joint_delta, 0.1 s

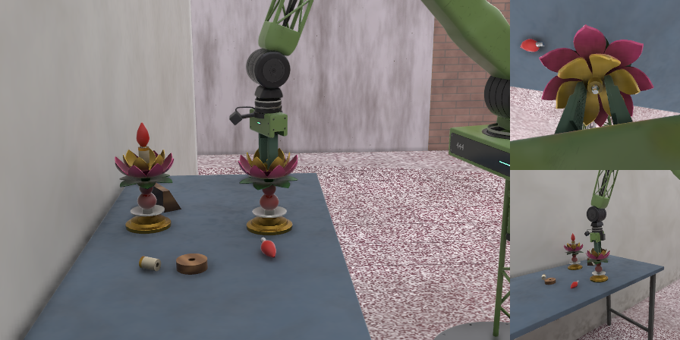R joints 1 39 119 -1 21 -11, 744 -12 915, 1 -1 -100, 20 -98 1, 31. Torso joints 678. Base. Camera 1171 1495 1333, -24 -93 -26, -97 26 -2

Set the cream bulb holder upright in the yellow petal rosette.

R500497500500504500506 B500500500
